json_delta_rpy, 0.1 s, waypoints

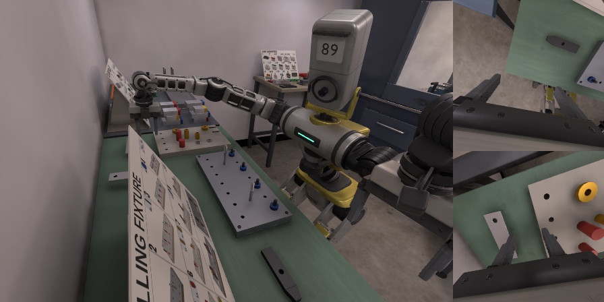R 578 -400 40, 0 0 -100, -99 16 0, 54. L 336 391 154, 0 0 -100, 0 -100 0, 110. Base. Camera 701 474 449, -43 -75 -50, -88 47 6

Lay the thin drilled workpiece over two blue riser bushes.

{"right": {"position": {"x": 0.7, "y": -0.4, "z": -0.1}}, "left": {"position": {"x": 0.7, "y": -0.2, "z": -0.1}}, "base": {"forward": 40.9, "left": 0.0, "turn_left": 0.0}}
